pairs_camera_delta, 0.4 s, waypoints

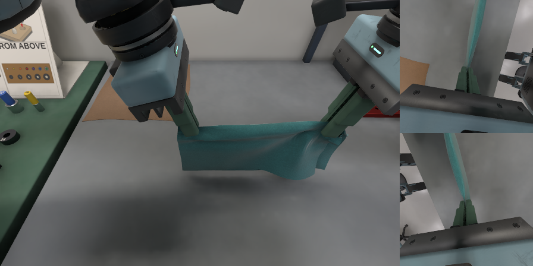R 183 -10 271, -11 64 76, 1 -76 64, 3. L -14 -11 274, 30 61 73, -2 77 -64, 2. Base. Head 0 50. Camera 349, 0 -64 -77

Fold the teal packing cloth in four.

R: position x=+0 y=+4 z=+2 rotation rx=+0.0 ry=+1.3 rz=-1.1 grip=+3 | L: position x=+0 y=+4 z=+3 rotation rx=+0.0 ry=-0.1 rz=+0.0 grip=-2
